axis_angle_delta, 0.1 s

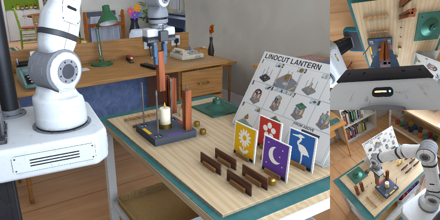R 452 221 1082, 1 1 -100, 99 12 1, 24. Base. Camera -30 -1060 1368, 34 88 -33, 93 -37 -3

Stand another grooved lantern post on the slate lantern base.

position: -3.6 -4.5 3.4; rotation: -0.50 0.87 -0.07 0.5; gripper: 1.3
